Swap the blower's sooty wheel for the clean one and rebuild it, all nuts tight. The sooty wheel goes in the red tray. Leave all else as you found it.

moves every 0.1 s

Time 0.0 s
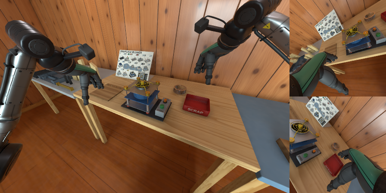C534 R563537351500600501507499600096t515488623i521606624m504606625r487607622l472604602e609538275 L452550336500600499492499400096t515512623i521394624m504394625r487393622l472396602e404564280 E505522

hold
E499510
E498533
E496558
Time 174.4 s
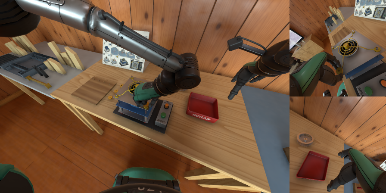C548 R591565324500600500562500579096t515488623i521606624m504606625r487607622l472604602e632534242 L504579315499600501593501463019t515471624i523437625m506437625r490457556l478458551e452496299 E504541

L500500500499498500500
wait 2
Lt502489497i500505499m500504498
Lt500497500i500501500m500501500
L499500500499501499500t500501500i500499500m500499500
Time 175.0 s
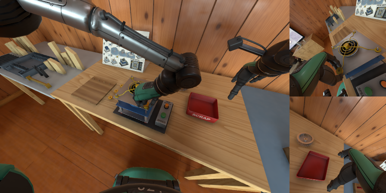C548 R591565324500600500562500579096t515488623i521606624m504606625r487607622l472604602e632534242 L504579315499600501593501463020t515472624i524437625m506436625r490457556l478458551e453496299 E504541

L499500500499504499500t500501500i499499500m500499500
L500500500499510500500t501501500i500498500m500498500
L500500500500518501500t501502500i500497500m500497500
L500500499500533501500t501504500i500495500m500495500r500501502l500501501
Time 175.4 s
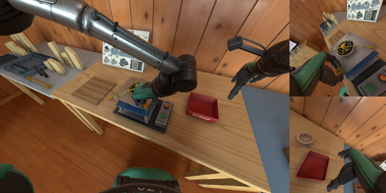C548 R591565324500600500562500579096t515488623i521606624m504606625r487607622l472604602e632534242 L504580315500600500583501444026t515474625i523434625m506434625r490457556l478458551e450496299 E504541

L500500499500547500500t500505500i500495500m500495500r500502504l501503503e472491494
L499499500500553500500t500502500r500501503l500501504
L499499500500554500500r500501506l501501503e455495490
L499500499500555500500l501501506
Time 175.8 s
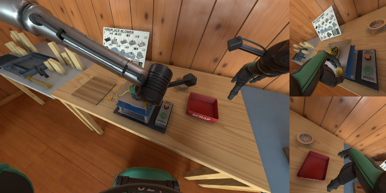C548 R591565324500600500562500579096t515488623i521606624m504606625r487607622l472604602e632534242 L505580315500600500519500402033t515477625i523430625m506430625r490459562l478460555e436493296 E504541

L499499499500555500500r500501505e445505484
L499499499500555500500r500500502
L500499500501554500500r500500502
L499500500501548500500e464510483
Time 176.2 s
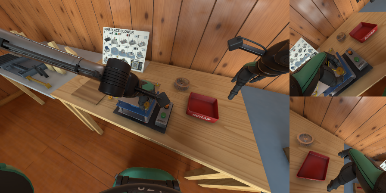C548 R591565324500600500562500579096t515488623i521606624m504606625r487607622l472604602e632534242 L505579315499600500450499413033t515477625i523430625m506430625r490460565l479461559e414497289 E504541

L499500500500541500500e479501485
L500499501499537500500
L501499502500535499500m501500500e486514498
L500499502500534499500e487527505
